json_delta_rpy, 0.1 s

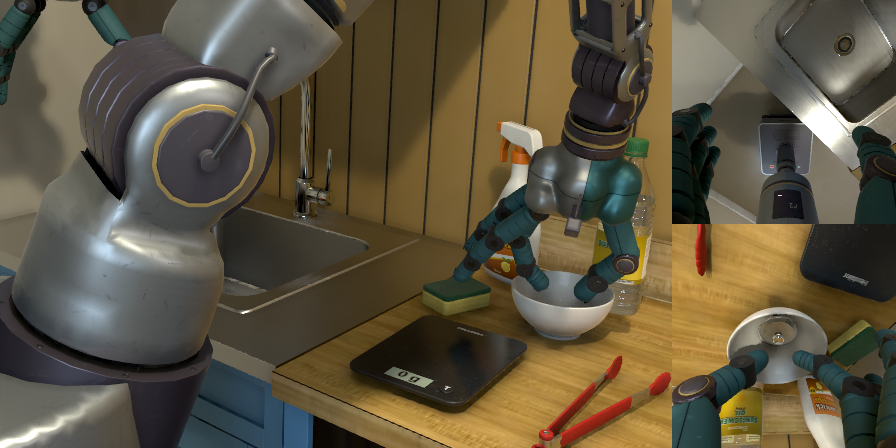R 474 -723 992, 32 -4 -95, 42 90 11, 35, tips 0 -38 231, 37 139 225, 0 25 234, -37 139 225. L 737 19 1215, 0 0 -100, 0 -100 0, 202, tips 0 120 232, 37 -117 234, 0 -117 234, -37 -117 234. Camera -642 -250 1437, 95 -12 -30, -11 -99 3

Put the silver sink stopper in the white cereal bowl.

{"right": {"position": {"x": -4.4, "y": 3.6, "z": 18.4}, "grip": 0.22, "thumb": {"thumb_x": 0.0, "thumb_y": 1.0, "thumb_z": 0.3}, "index": {"index_x": 0.0, "index_y": 4.6, "index_z": -3.2}, "ring": {"ring_x": 0.0, "ring_y": 4.6, "ring_z": -3.2}}}
